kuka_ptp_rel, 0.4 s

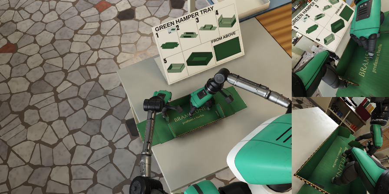R joints 66 21 -59 68 85 -70 -57, 561 -14 17, 1 0 -100, -1 100 0, 53, tips 15 1 125, 15 94 126, 6 44 72, -10 41 65, -21 39 59. L joints 53 28 -40 82 51 -63 -8, 632 117 43, 5 -2 -100, -79 61 -6, 50, tips 14 -2 124, 15 -90 125, 6 -44 73, -10 -41 66, -21 -39 60. Torso joints 203. Base. Camera -138 341 1327, 55 -10 -83, -35 -93 -12

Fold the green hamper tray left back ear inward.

R: GRIP(55.0)
L: PTP_REL {A1 -0.93, A2 -2.12, A3 -0.91, A4 2.03, A5 -11.04, A6 -0.92, A7 14.51}
L: GRIP(49.6)
L: SET_thumb({thumb_x 0.6, thumb_y -0.5, thumb_z 1.0})
L: SET_middle({middle_x 0.0, middle_y 0.1, middle_z 1.1})
